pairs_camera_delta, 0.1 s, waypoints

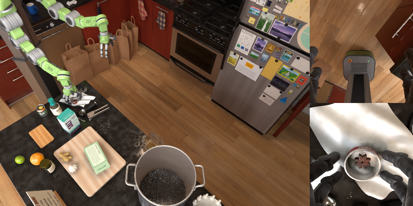R -609 -27 1630, -3 60 80, 76 -50 41, 62, tips 18 -39 147, 18 39 146, -18 39 147, -18 -39 147. L -372 -414 1696, -2 61 80, -19 78 -60, 126, tips 18 74 147, 18 -74 147, -18 -74 147, -18 74 147. Base. Camera 1324, 2 -61 -79

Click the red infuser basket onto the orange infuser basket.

R: position x=-1 y=+4 z=+6 rotation rx=-0.4 ry=+0.0 rz=-0.6 grip=+1 thumb thumb_x=+0 thumb_y=+0 thumb_z=+0 index index_x=+0 index_y=+0 index_z=+0 middle middle_x=+0 middle_y=+0 middle_z=+0 ring ring_x=+0 ring_y=+0 ring_z=+0 | L: position x=-1 y=-1 z=+0 rotation rx=-0.1 ry=+0.0 rz=+0.0 | base forward=+0 left=+0 turn_left=+0.0
